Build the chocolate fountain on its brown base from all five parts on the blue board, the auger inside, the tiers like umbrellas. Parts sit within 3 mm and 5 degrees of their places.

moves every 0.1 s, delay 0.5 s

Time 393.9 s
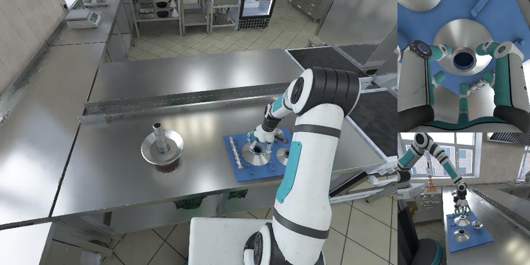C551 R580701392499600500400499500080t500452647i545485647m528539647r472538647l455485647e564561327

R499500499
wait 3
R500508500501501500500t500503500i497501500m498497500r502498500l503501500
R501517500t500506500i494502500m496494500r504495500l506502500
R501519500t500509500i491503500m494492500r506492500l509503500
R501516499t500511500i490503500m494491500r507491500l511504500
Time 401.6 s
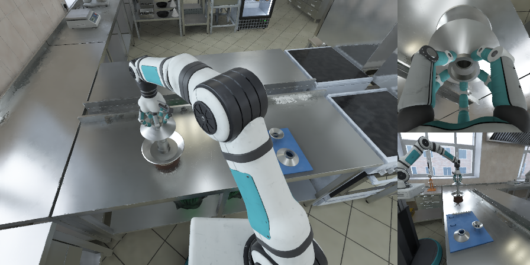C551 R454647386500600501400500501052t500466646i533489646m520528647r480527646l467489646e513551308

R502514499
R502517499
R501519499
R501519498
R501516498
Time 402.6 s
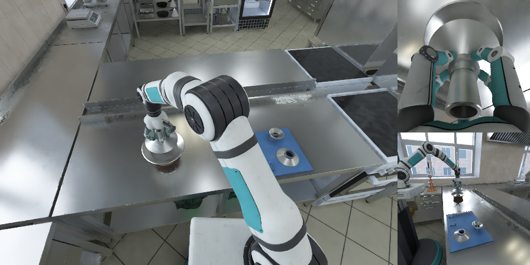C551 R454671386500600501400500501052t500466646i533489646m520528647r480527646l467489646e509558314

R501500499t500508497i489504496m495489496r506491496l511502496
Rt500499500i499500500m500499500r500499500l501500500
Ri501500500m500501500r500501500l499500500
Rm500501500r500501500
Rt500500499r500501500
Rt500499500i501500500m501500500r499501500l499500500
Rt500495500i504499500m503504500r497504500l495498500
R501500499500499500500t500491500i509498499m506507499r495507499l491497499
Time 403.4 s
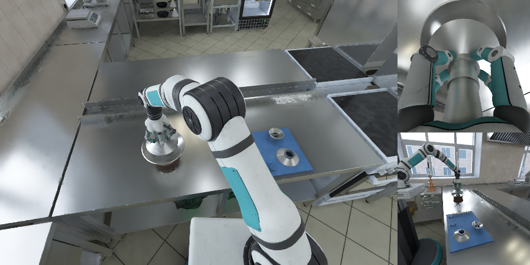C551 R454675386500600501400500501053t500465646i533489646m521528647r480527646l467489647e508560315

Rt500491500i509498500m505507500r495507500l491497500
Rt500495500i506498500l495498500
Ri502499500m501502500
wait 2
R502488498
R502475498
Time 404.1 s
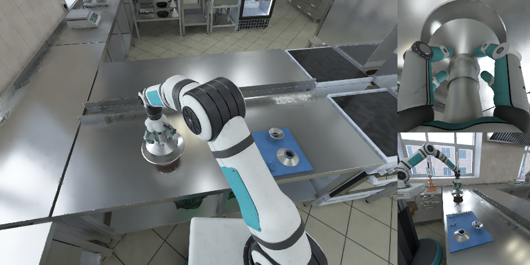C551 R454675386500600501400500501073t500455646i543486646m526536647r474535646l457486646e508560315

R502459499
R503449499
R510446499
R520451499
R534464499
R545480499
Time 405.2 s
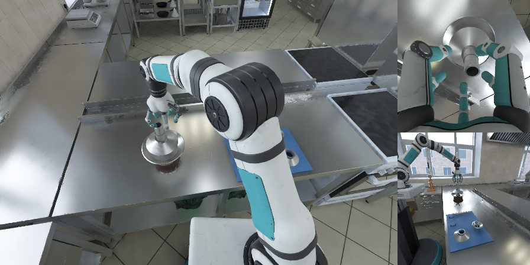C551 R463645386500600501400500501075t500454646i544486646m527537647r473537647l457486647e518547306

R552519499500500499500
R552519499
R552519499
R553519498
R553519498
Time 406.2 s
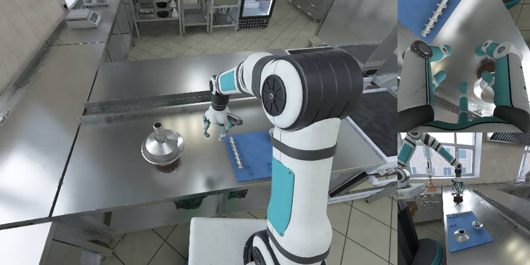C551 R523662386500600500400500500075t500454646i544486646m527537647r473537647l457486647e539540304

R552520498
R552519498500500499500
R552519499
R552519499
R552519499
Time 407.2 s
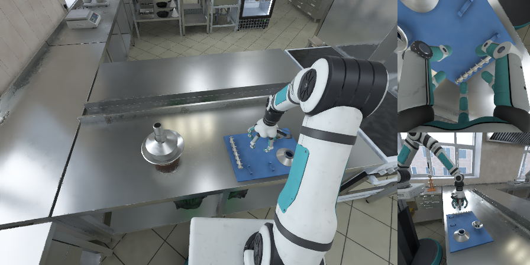C551 R579685387500600500400500500075t500454646i544486646m527537647r473537647l457486647e561549316

R549518499
R539514498
R527510498
R513504499
R503500500
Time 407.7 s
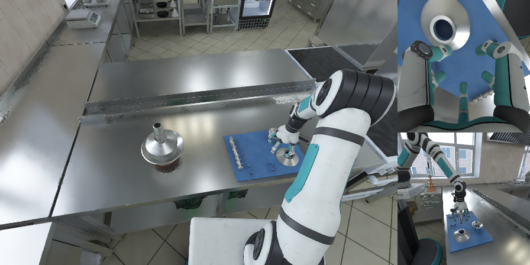C551 R605695387500600500400500500075t500454646i544486646m527537647r473537647l457486647e576559322

hold
R499499499
hold
hold
R499499499
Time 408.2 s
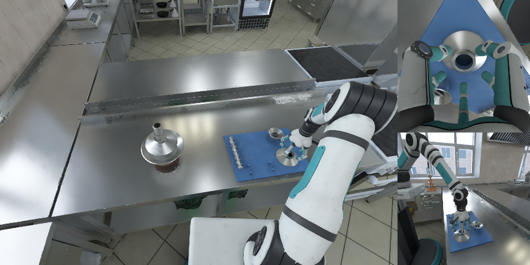C551 R624702387500600500400500500075t500454646i544486646m527537647r473537647l457485647e586568324

R498499499
hold
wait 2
R499509499t500503500i497501500m498497500r502497500l503501500
R499518499500500501500t500507500i494502500m496494500r504494500l506503500
R499520499t500510500i491503500m494492500r506492500l509503500
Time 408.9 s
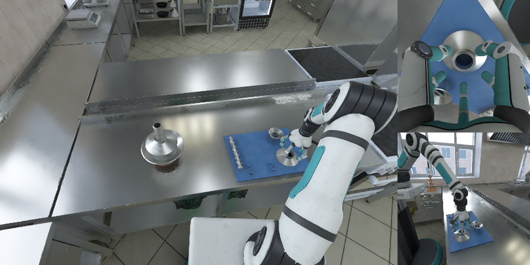C551 R623702387501600500400501500075t500454646i544486646m527537647r473537647l457485647e585568324

R500516499500500500500t500511500i490504500m493491500r507491500l511504500
R500509499t500511500i489504500m493491500r507491500l511504500
Rt500511500i489504500m493490500r507490500l511504500
Rt500501500i489503500m497495500r503495500l499500500
Rt500504498i496501498m496495497r504494497l506502497
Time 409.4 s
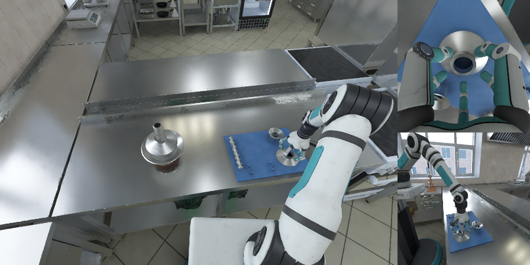C551 R623708387500600500400500500067t500459646i540487646m524534647r476533647l460487647e586571326

Rt500510495i489504494m492488493r509488493l515504493
Rt500516492i482507489m488482489r514482488l523507489
Rt500517493i480507490r514482489
Rt500516493m487482490r513482489
Ri481507491
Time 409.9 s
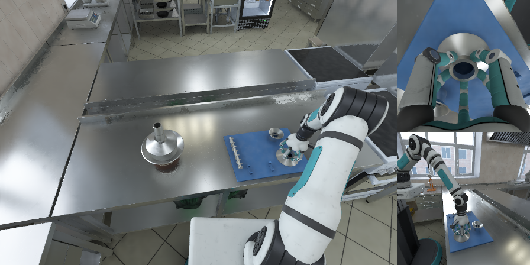C551 R623711387500600500400500500049t500468648i531490648m519527648r481526648l468490648e587574327

R500498499
R500492499
R500484499
R499474499
R499468500
R500472500
R500481499
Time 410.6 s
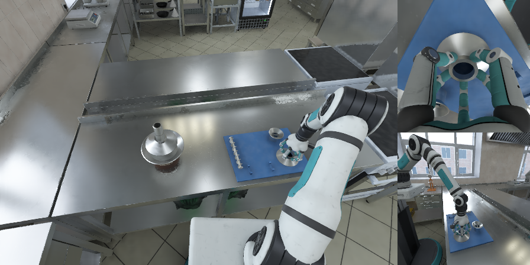C551 R623711387500600500400500500047t500468647i530490646m518525647r482525647l469490646e587574327

R500489499
hold
Rl522505490
hold
R498498499
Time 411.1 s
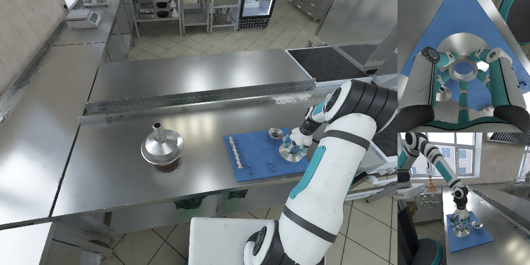C551 R623699387500600500400500500047t500468647i530490646m518525647r482525647l469490646e585566323

R489495499
R478491499
R465485499
R455481499
R450479499
R449480499
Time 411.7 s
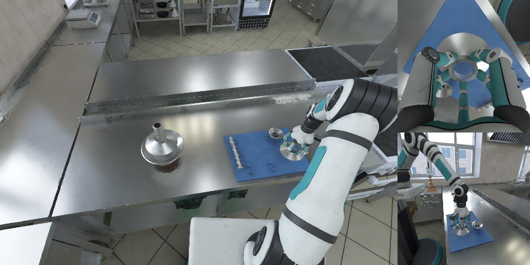C551 R623696387500600500400500500047t500468647i530490646m518525647r482525647l469490646e584565322

R449480500
R450479500
R450479499
R450480499
R450480499
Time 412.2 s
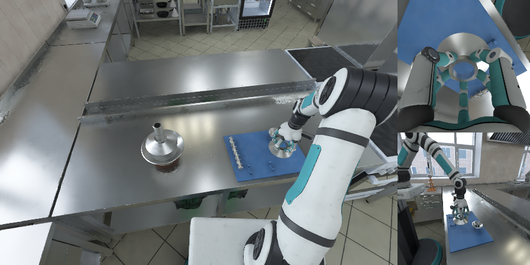C551 R603688387500600500400500500047t500468647i530490646m518525647r482525647l469490646e573555319

R451480499
R451480499
R450479499
R450479500
R451480499
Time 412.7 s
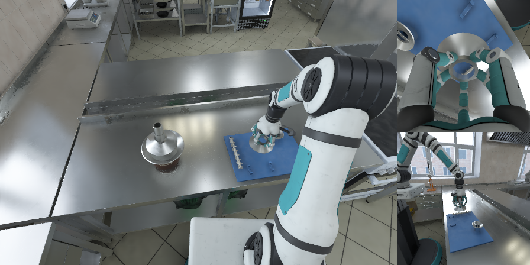C551 R575678387501600500400501500047t500468647i530490646m518525647r482525647l469490646e559546313

R451480499
R451479500
R451479499
R451480499
R452480500i481508491l522504491
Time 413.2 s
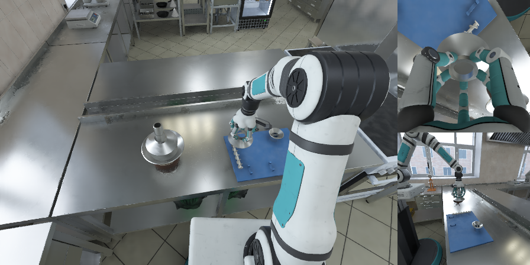C551 R547667386501600500400501500047t500468647i530490646m518525647r482525647l469490646e548541306

R452480499
R451479499
R451479499
R451480499
R451480499
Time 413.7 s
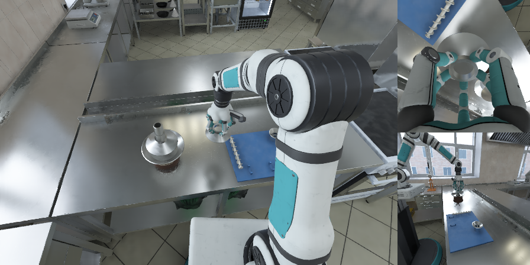C551 R519656386501600500400501500047t500468647i530490646m518525647r482525647l469490646e539539302

R451479499
R452480499
R452479499
R452481499500500501500
R458491499
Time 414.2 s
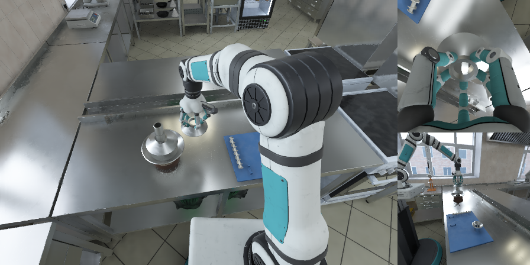C551 R494646386501600500400501500047t500468647i530490646m518526647r482525647l469490647e530541301

R467502499
R480512499
R492517499
R499512499
hold
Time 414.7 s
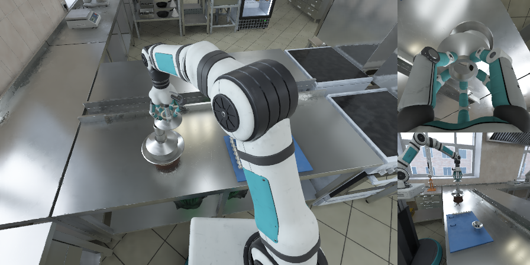C551 R467635386500600500400500500047t500468647i530490646m518526647r482525647l469490647e519546304

hold
hold
Ri481507490m489482490
hold
R502499499
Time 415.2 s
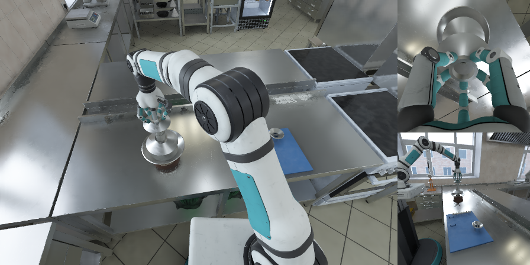C551 R454640386500600500400500500047t500468647i530490646m518526647r482525647l469490647e514550307

R503499499
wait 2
R501498498
hold
R501503498
R501513498501500501500
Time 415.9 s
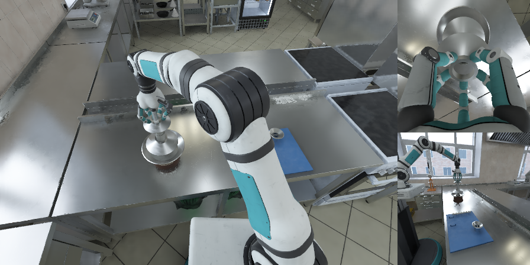C551 R454641386500600500400500500047t500468647i530490646m518525647r482525647l469490647e514550307

R501518499
R501517499
R501516499
R501518498
R502519498
R502520499
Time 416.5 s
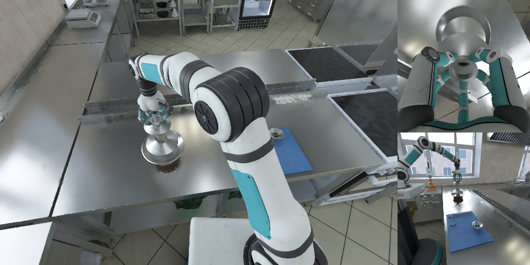C551 R454645386499600500400499500047t500468647i530490646m518525647r482525647l469490647e514550308

R501518499
R501514498
R501508498
hold
hold
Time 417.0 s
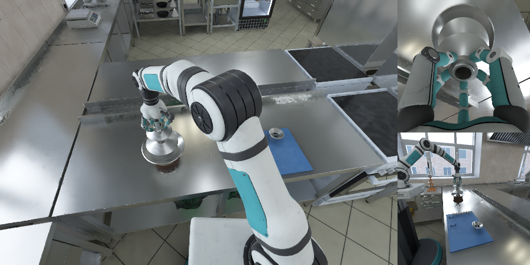C551 R454654386499600500400499500047t500468647i530490646m518525647r482525647l469490647e512553310

hold
R501499499t499512495i493504497m493487494r509488494l510500497
Rt500496502i507499503m501499501r500500501l495496503
Rt500472506i548485503m518523506r483524506l461486505
Rt500451502i574477489m528538503r472539503l427477489
Rt500454499i565478484m529541499r473537500l429479481
Rt500471495i541486480m519527495r483523496
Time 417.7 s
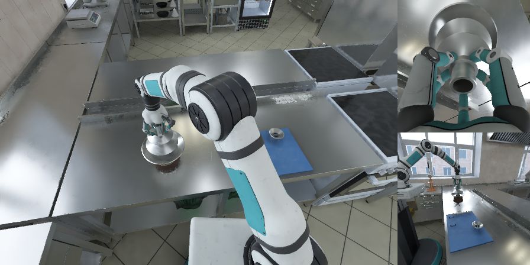C551 R454661386499600500400499500047t500468647i530490646m518525647r482525647l469490647e511555311

Rt500486496m510515495r489516495
Rt500493498i509497492m505507497r493510496l494498494
Rl496498496
Rt500497499
R502493499t500509500m498498500r501498500
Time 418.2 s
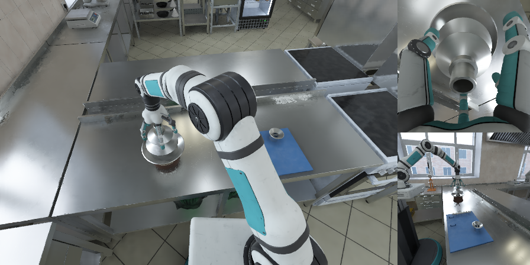C551 R454661386499600500400499500139t500420650i599468640m546562651r456561651l400467639e511555311

R502483499t500513500m496495500r504495500
R504470500500501499500t500512500m494492500r506492500l498500498
R508457502499502499500t500508499m494492499r506492499
R518458505t500506499m494492499r506492499
R529471508499501500500m494492500r506492500
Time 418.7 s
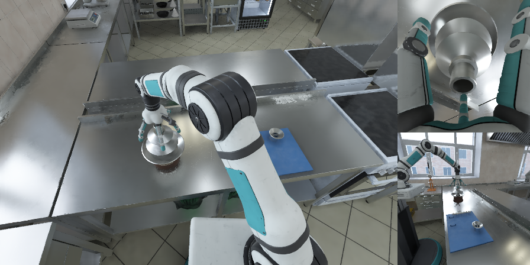C551 R454661386499600500400499500158t500409647i609464633m553572647r447573647l390464631e511555311

R538489511498502500500t500504500m494491500r506491500
R544506513t500505500m493491500r507491500
R546519514499501499500t500507500m493490500r507490500
R544525514499502499500t500508500m493491500r507491500
R543527513t500508500m493491500r507490500
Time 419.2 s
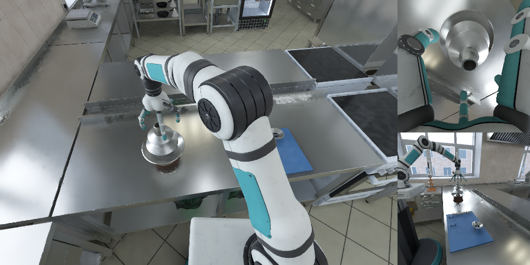C551 R460643388500600500400500502133t500427646i609464633m544560646r456561646l390464632e515550308

R544528512499501499500t500508500m493491500r507490500
R544527513499502499500t500508500m493490500r507490500
R544527513t500508500m493490500r507491500
R544528513499502500500t500509500m493490500r507491500
R543528513t500510500m493490500r507490500
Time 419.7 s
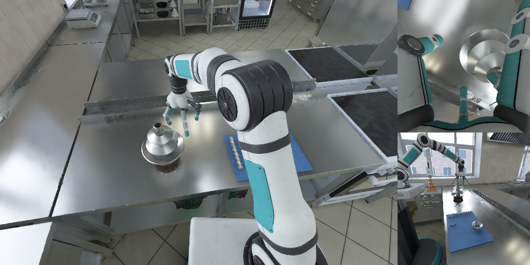C551 R483651396500600497400500506104t500436646i609464633m534547647r466547646l390465632e523549312

R543527513500502499500t500510500m493490500r507490500
R543527513500502499500t500511500m494491500r506491500
R544527513499501499500t500511500m497496500r503496500
R544528513499502499500t500511500m498497500r502497500
R543528513t500511500
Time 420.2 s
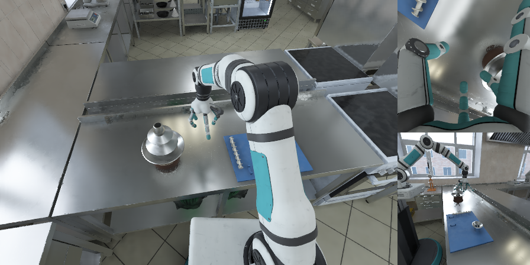C551 R507667404500600494400501509072t500449646i609464633m524533647r476533647l390465632e530554320

R543527513499501500500t500501499i504499497m497496499r502497499
R540530511499502500500t500505497i502500498m495494497r505493497l499500499
R535536510499502499500t500502500i504499497m500499500r500499500l497499497
R524536507t500502500i502499498m500499500r500499500
R512530503500501499500t500505498i497501502m498496498r502497498l499499499
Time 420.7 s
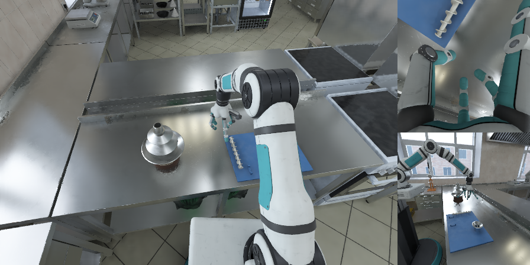C551 R530683412502600492401502512046t500466646i609464633m517524647r483524647l390465632e539563331

R505518500t500499501i500500499m501502501r499502501l497499497
R502507499m501502501r499502501
Rt500502500i503499497m499499500r501499500l498499498
R500499498t500510496i501500500m495493496r505493496l502500501
Rt500501501i505499496m501502501r499502501l496499496
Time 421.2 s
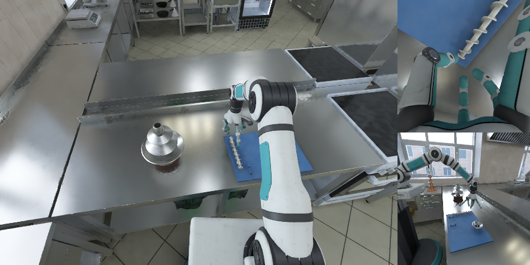C551 R547702417502599489401503514037t500471645i612463630m515520646r485520646l390465632e547578340

R500502499i504499496l496499496
R500508499500500501500i504499496l493498494
R500515499i502499498m502503501l496499496
R501518499l496499496
R500516499l497499497
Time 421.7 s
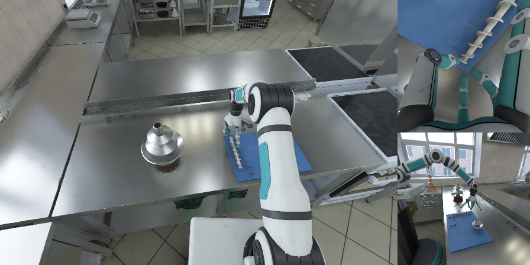C551 R548705417502599490401504515028t500477644i608465634m512517644r487517644l392465634e547582342

R500513499l498499498
R501507499
R501503499l497499497
hold
hold
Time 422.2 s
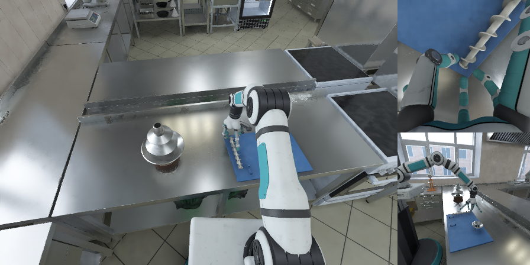C551 R548711417502599489401503515039t500472647i613463629m516522647r484522647l390464632e547586344

R501498499t500504500m498496500r502497500l499500499
Rt500506500m497495500r503496500
Rt500506500m497495500r503495500
Rt500502499m498498499r501498499l498499498
Rt500505498i497501503m497496498r503496498l499500499
Rt500502500i499500500m499499500r501499500l498499498
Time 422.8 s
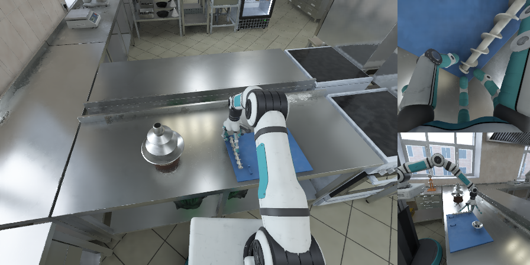C551 R547715418502599490401503515040t500472647i613463629m516523647r484522647l388464630e547588345

Rt500502499m499498499r501499499
Rt500503498i498501502m498496498r501498499l501500501
Ri497501502l503501503
Rt500504499i497501502r502498500l505502504
R501495498501501500500t500503499i497501502m498496498l505502504
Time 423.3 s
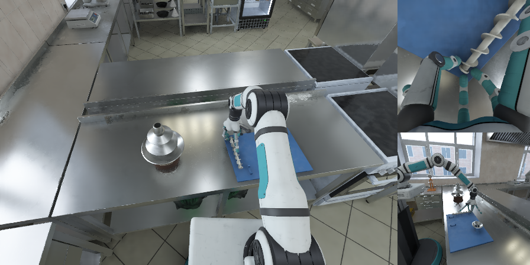C551 R548715418502599490401503515028t500478646i613463629m513518646r487518646l389464631e547588345

R501487497
R501476495501500501500i502499499l505501504
R502464492502500501500l505501504
R503457486503500500500
R504453480503500500500l500500499
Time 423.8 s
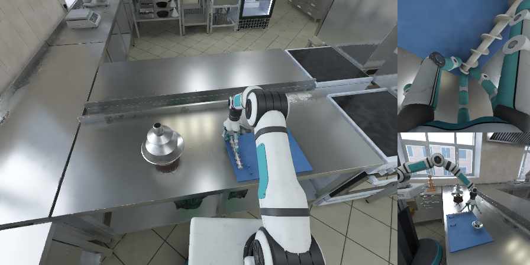C551 R548715418502599490401503515025t500480646i607465635m512517646r488515645l391465633e547588345

R504457477502500501500i499500500l498499498
R504465477501500501500i498501501l499500499
R504473479501500500500i497501502l503501502
R504479481501500500500i496502503
R505480478501500501500
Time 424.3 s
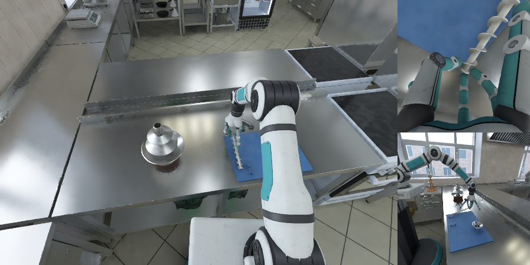C551 R548701414501600494401502515023t500480646i604466637m512517646r490514645l398467639e548574338

R505479473501500501500
R505479470501500500500i498500501l502501501
R505481469501500500500
R506484467501500500500
R507486463
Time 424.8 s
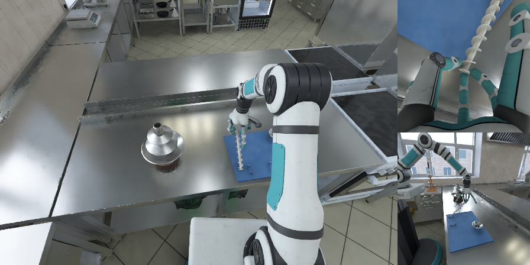C551 R550684404500600497401501515023t500480646i602467638m512517646r490514645l399467639e549556325

R506489464
R505492473
R503495484
R502498493
hold
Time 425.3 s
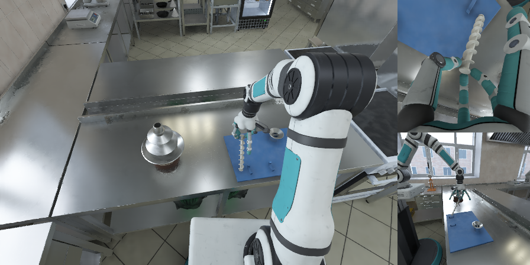C551 R552673387500600501401500515023t500480646i598468641m512517646r490514645l403468641e550543310

hold
Rm498497499
hold
R500496499
R501490499t500503499
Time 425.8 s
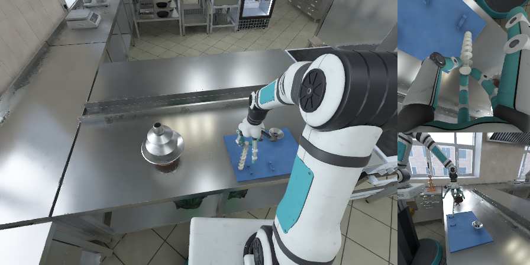C551 R554669375500600501401500515023t500480646i598468641m512517646r490514645l403468641e550538300

R501482499
R501476499m498496498
R501475499
R501480499
R501488499
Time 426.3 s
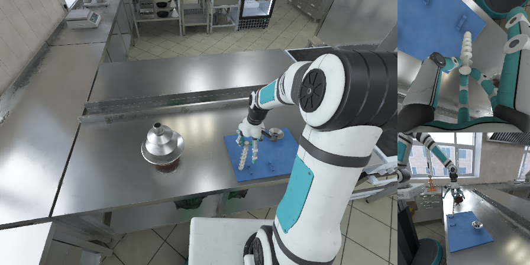C551 R554669375500600500401500515022t500480646i598468641m512517646r490514645l403468641e550538300

R500495499
hold
hold
hold
R501496498
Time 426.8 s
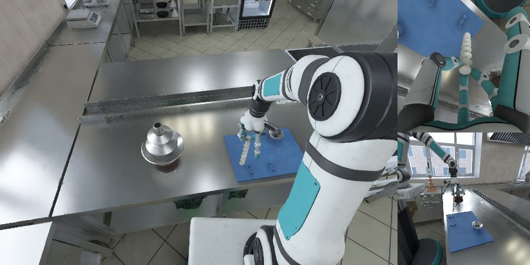C551 R555658375500600501401500515023t500480646i598468641m512517646r490515645l403468641e550535293

R501490499m499495498e500491500
R501482499e500483501
R501477499e500479500
R501477499e500479499
R501480499e500480501
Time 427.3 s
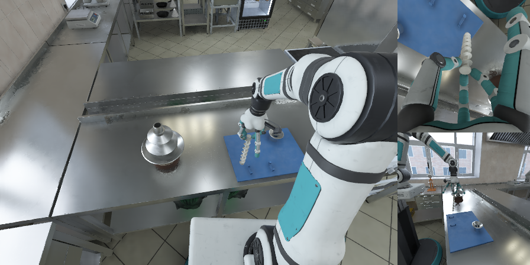C551 R554657375500600500401500515023t500480646i598468641m512517646r490515645l403468641e550534293

R501487499e500484503
hold
hold
hold
hold
